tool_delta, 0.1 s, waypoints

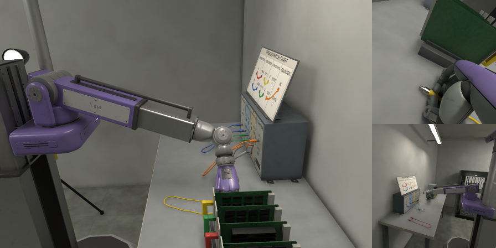R 139 593 731, 17 99 -2, -14 0 -99, 0, tips 18 36 104, 20 55 102, 6 36 85, -9 31 77, -18 32 69. Base. Camera 589, -2 37 93, 100 5 0

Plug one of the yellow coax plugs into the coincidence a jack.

R500500503500500500501t503522483i504481483m500498496r500499496l502499496 B500499500
